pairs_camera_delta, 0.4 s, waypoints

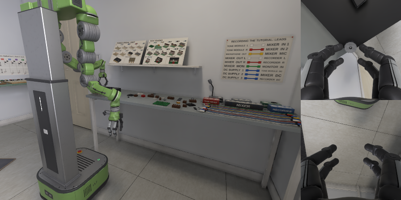R -238 216 959, -2 97 24, 23 -23 94, 60, tips 18 -38 147, 18 38 147, -18 38 147, -18 -38 147. L -571 -186 1681, -5 95 30, -90 9 -42, 34, tips 19 25 147, 18 -25 147, -18 -25 147, -18 25 146. Base. Camera 1107, 2 -97 -24

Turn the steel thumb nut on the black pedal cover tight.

R: rotation rx=-0.5 ry=+0.0 rz=-0.2 grip=+1 thumb thumb_x=+0 thumb_y=+0 thumb_z=+0 index index_x=+0 index_y=+0 index_z=+0 middle middle_x=+0 middle_y=+0 middle_z=+0 ring ring_x=+0 ring_y=+0 ring_z=+0 | L: position x=-8 y=+4 z=-13 rotation rx=+1.3 ry=-50.0 rz=-12.0 grip=-1 thumb thumb_x=+0 thumb_y=+0 thumb_z=+0 index index_x=+0 index_y=-1 index_z=+0 middle middle_x=+0 middle_y=+0 middle_z=+0 ring ring_x=+0 ring_y=+0 ring_z=+0 | base forward=+0 left=+0 turn_left=+0.0
